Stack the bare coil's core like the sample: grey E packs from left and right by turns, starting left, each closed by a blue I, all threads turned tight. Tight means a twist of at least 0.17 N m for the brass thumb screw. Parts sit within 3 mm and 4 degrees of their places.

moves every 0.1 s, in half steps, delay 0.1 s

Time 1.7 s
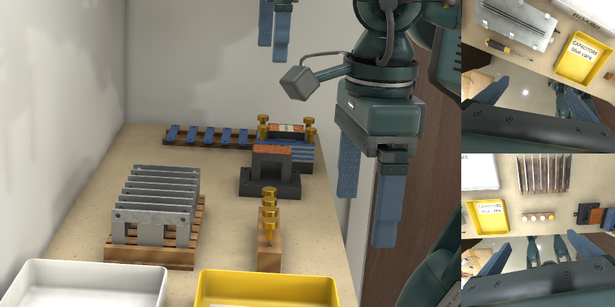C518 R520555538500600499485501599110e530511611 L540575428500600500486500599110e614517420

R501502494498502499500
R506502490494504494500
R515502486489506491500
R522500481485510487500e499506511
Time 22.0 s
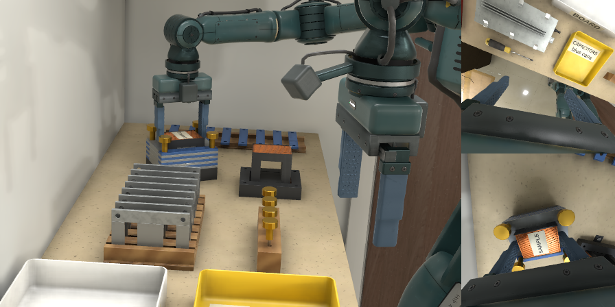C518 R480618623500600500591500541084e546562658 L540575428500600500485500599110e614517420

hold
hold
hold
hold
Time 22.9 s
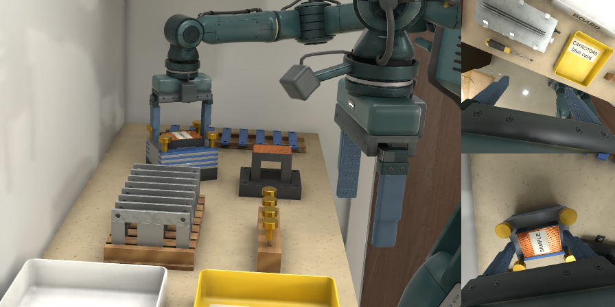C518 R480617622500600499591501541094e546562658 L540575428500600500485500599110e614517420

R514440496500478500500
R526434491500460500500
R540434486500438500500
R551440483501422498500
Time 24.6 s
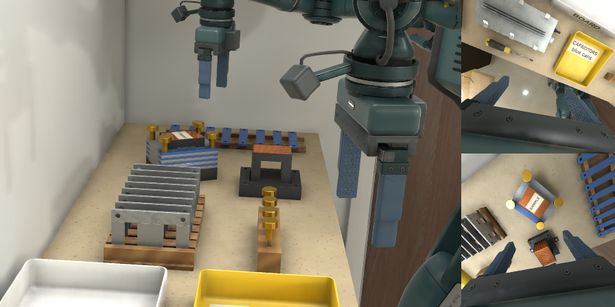C518 R496591617500600500528500596094e551552665 L540575428500600500485500599110e614517420

L503508486504492505500
L503510483503490506500
L502512480504488509500
L503516479506488510500
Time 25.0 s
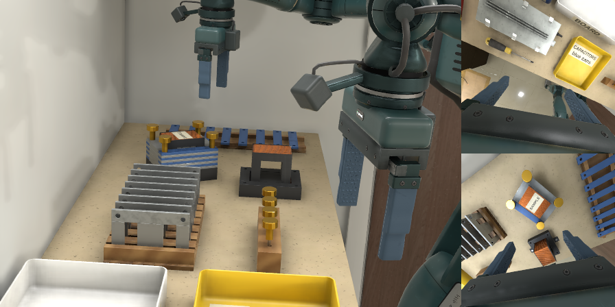C518 R496591617500600500529500596094e551552665 L540577425496600503479497598110e617521419

L503522479507486513500
L500526479508484514500
L496530482510484515500
L493536484513482514500
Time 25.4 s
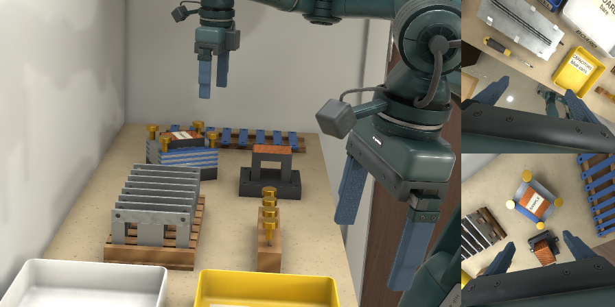C518 R496591617500600500529500596094e551552665 L541581420486599507469488595110e623532417

L489542491514482515500
L482544499515484518500e510580503
L472548509515484518500e501594507
L460550521518486517500e490598513
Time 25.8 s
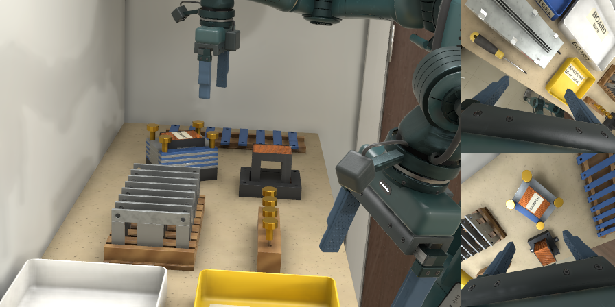C518 R496591617500600500529500596094e551552665 L538591419473595516460474588110e627547416

L451550534520488518500e480596519
L442546550521490519500e469598526
L430540564521492519500e458598534
L419530578521496519500e445592540
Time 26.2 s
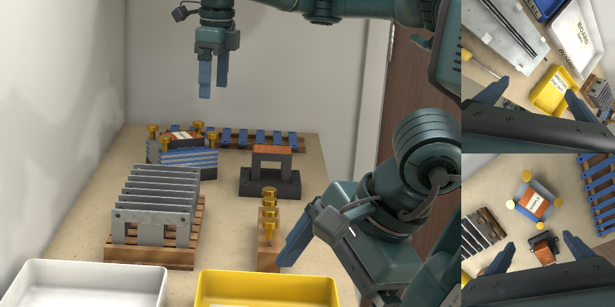C518 R496591617500600500529500596094e551552665 L526601428459587527458456579110e623568420

L409520596521498519500e434586548
L402504612520500521500e423578555
L401488626520504521500e416566563
L402480640519508520500e408554570
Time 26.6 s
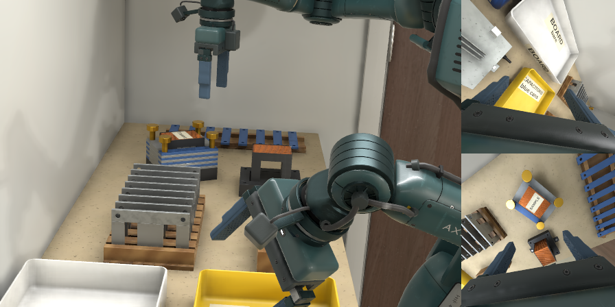C518 R496591617500600500529500596094e551552665 L506604450447575539465438570110e608586430

L408480650515512513500e402540576
L418494661510516503500e399526581
L433510671503520495500e398512587
L450520681495524488500e402500592
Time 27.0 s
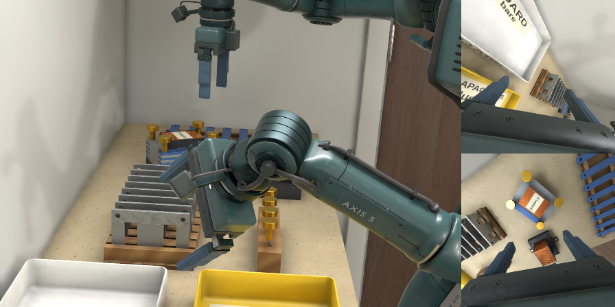C518 R496591617500600500529500596094e551552665 L487601483447567552476430567110e587595447

L464520686487528486500e405488595
L477512682479530488500
L489502670473528494500
L499492660469526498500
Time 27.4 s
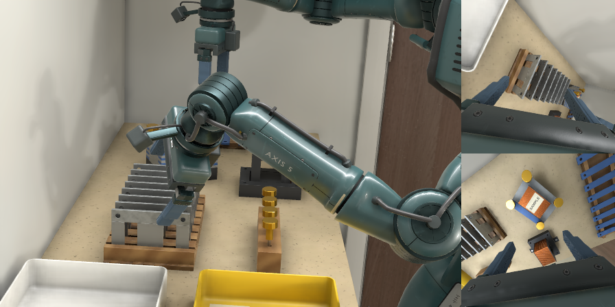C518 R496591617500600500529500596094e551552665 L480603527465579551487442580110e562591472

L505486645467524502500
L510480628465522505500
L514478614466520508500
L515476600466516511500
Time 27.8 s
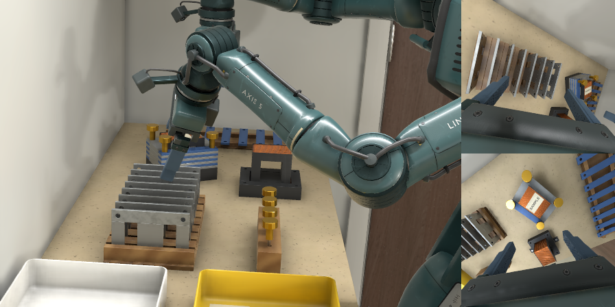C518 R496591617500600500529500596094e551552665 L481600553470588537502462592110e553583487

L512476585467512514500
L508474571468508516500e483448562
L499478555472502516500e487448552
L489484535477496517500e490454542
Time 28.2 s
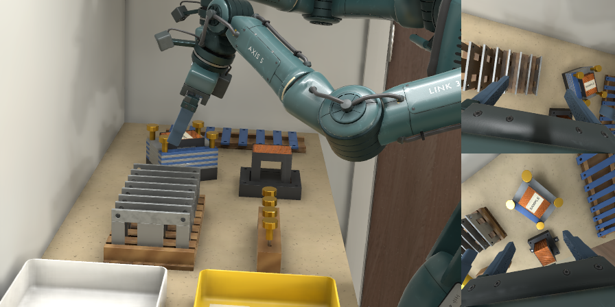C518 R496591617500600500529500596094e551552665 L483595570463591517512486598110e547572503

L479490520484490516500e493462533
L477492508490488513500e497474521
L479494500494490510500e498484515
L485496498496492507500e499488511
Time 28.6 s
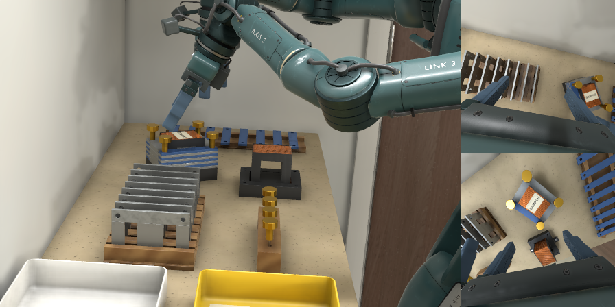C518 R496591617500600500529500596094e551552665 L479593574453588504505498600110e546563511

L489498499e499492506
L496500500499498502500e499494502
hold
hold
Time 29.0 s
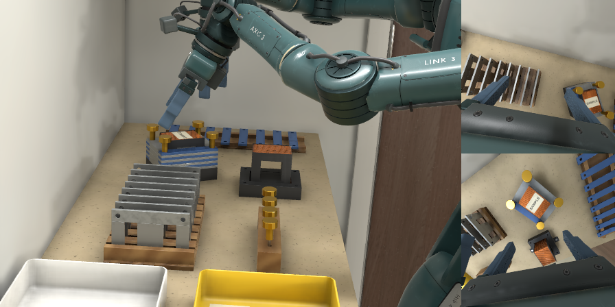C518 R496591617500600500529500596094e551552665 L478593574450587501502500600110e546561512

hold
L500506500500500500460
L500516500500500500460
L500530500500500500460
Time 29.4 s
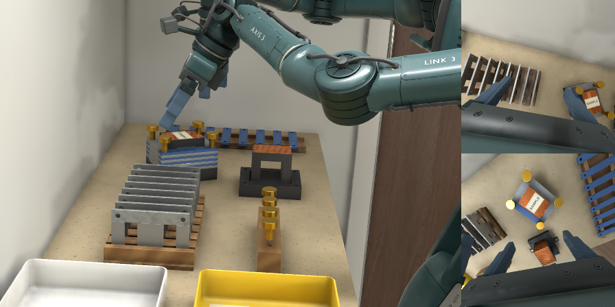C518 R496591617500600500529500596094e551552665 L478594574450587501502500600096e546562512

L498540499500500500460
L498548499500500500460
L500552500500500500460
L500548500500500500460
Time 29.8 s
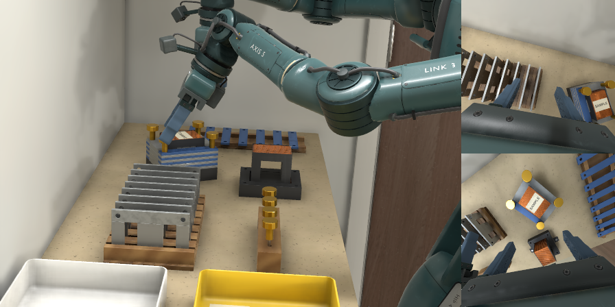C518 R496591617500600500529500596094e551552665 L477604574450587501502500600060e547567512

L500538500500500500460
L500524500500500500467
L500512500
L500504500
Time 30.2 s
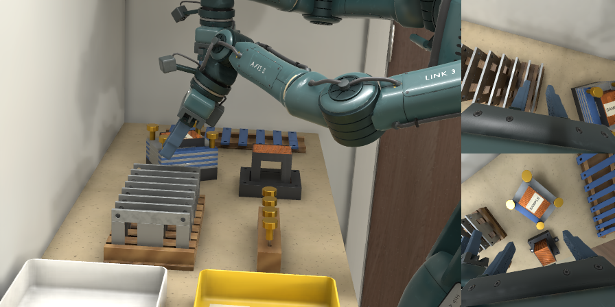C518 R496591617500600500529500596094e551552665 L477609574450587501502500600028e548569512

L500502500
hold
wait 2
L502502501
L502506501
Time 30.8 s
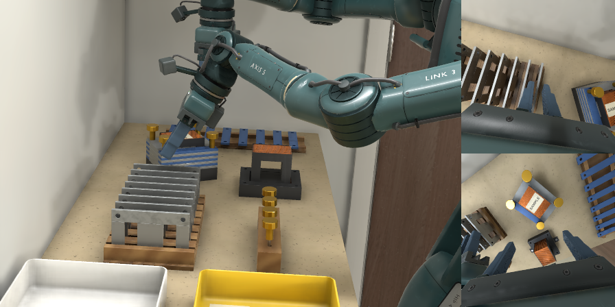C518 R496591617500600500529500596094e551552665 L477610574450587501502500600018e549570513

L503514502
L503522502
L503534499
L502542501
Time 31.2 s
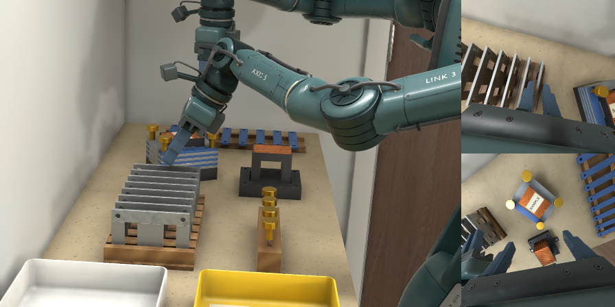C518 R496591617500600500529500596094e551552665 L478614574450587501502500600018e549571513

L500536500
L500526500
L500512500
hold
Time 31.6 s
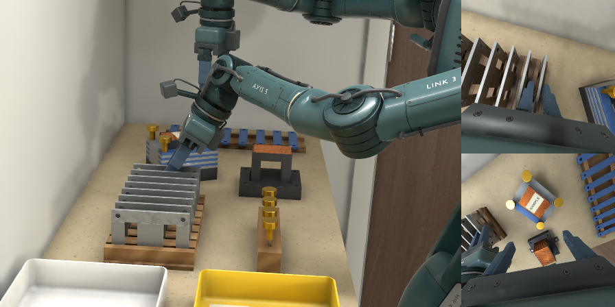C518 R496591617500600500529500596094e551552665 L478621574450587501502500600018e551574513

hold
L500500500500500500483
hold
hold
hold
